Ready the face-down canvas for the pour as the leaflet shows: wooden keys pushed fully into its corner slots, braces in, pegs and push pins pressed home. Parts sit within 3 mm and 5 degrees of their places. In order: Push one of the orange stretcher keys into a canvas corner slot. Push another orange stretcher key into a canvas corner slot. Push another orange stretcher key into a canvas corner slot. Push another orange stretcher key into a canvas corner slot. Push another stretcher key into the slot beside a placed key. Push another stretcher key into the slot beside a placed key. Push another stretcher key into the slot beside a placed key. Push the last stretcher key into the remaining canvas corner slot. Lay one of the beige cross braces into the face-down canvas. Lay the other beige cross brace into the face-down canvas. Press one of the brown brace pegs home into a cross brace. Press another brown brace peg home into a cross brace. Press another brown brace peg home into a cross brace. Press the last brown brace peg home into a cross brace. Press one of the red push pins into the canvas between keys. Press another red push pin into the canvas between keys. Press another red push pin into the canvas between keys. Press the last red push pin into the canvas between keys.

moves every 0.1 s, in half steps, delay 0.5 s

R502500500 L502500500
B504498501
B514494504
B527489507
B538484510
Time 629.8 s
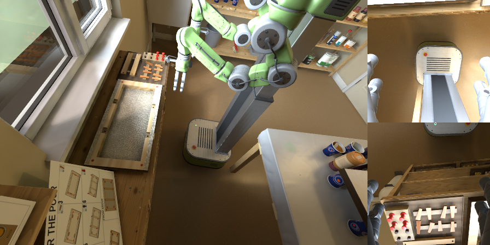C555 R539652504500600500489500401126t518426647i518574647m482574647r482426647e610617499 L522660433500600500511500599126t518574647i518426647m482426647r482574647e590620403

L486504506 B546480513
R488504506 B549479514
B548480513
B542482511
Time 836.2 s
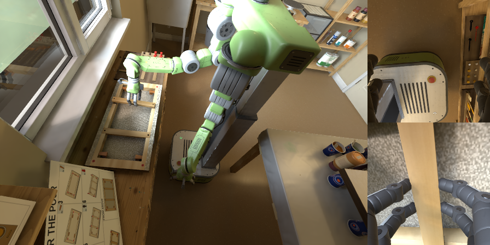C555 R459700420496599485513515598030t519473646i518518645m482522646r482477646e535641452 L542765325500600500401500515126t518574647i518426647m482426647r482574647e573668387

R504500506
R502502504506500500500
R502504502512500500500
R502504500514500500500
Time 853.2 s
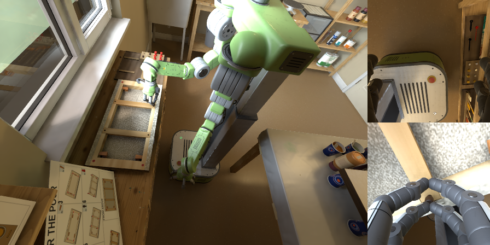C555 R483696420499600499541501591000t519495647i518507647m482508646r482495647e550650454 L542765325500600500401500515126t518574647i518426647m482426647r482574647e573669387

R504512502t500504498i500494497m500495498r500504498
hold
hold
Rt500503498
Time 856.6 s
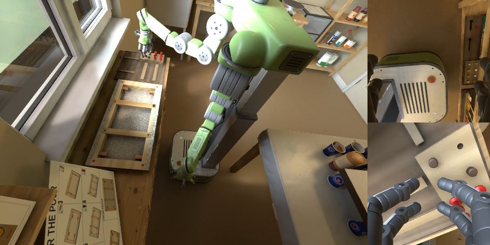C555 R461691537500600499552501585022t519481647i518519647m482519647r482481646e522634494 L542765325500600500401500515126t518574647i518426647m482426647r482574647e573669387

hold
hold
hold
hold
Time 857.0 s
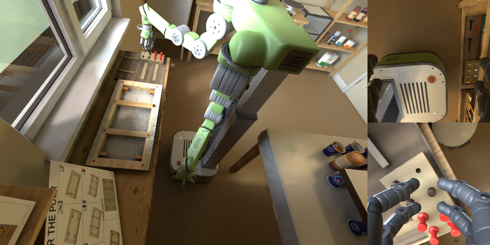C555 R461691552500600499554500584022t519481647i518519647m482519647r482481646e519631501 L542765325500600500401500515126t518574647i518426647m482426647r482574647e573669387

hold
R502496496
hold
hold
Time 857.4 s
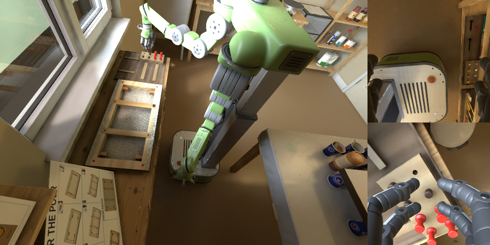C555 R461691552500600500553500585022t519481647i518519647m482519647r482481646e519631501 L542765325500600500401500515126t518574647i518426647m482426647r482574647e573669387

hold
R502506498
R504514498
R504530498
R502542498
R502534498
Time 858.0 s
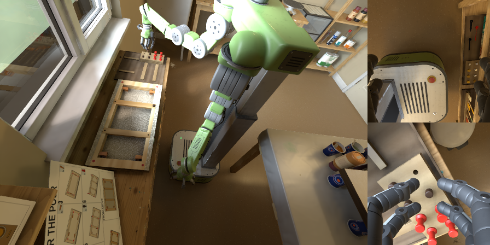C555 R461690552500600500553500585022t519481647i518519647m482519647r482481646e519631501 L542765325500600500401500515126t518574647i518426647m482426647r482574647e573669387

R502518498
R502508498
hold
hold
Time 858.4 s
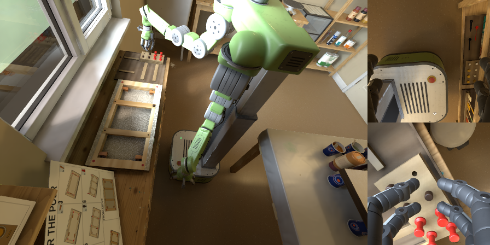C555 R462696552500600500553500585022t519481647i518519647m482519647r482481646e519633501 L542765325500600500401500515126t518574647i518426647m482426647r482574647e573669387

Rt500503500i500497500m500497500r500502500
Rt500505500i500494500m500495500r500505500
Rt500505500m500495500
Rt500505500i500494500m500495500r500505500
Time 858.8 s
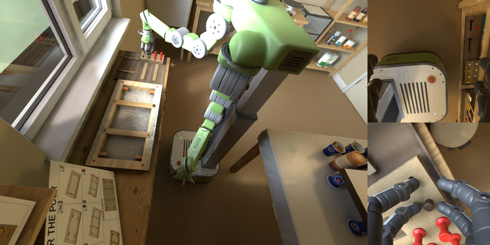C555 R462700552500600500553500585022t519481647i518519647m482519647r482481646e519635501 L542765325500600500401500515126t518574647i518426647m482426647r482574647e573669387

Rt500505500i500494500m500495500r500505500
Rt500505500i500494500m500499500r500500499
Rt500505500i500494500r500499500
Rt500505500i500494500
Rt500502499i500496498m500494498r500505499
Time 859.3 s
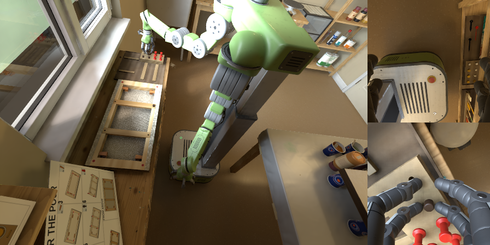C555 R461700552500600500553500585012t519486647i518514647m482515647r482485647e519635501 L542765325500600500401500515126t518574647i518426647m482426647r482574647e573669387

Rt500506496i500490494m500486495r500513495
Rt500511493i500483490m500480491r500520491
Rt500505497i500492496m500489496r500510496
Rt500501499i500498499m500495498r500505498
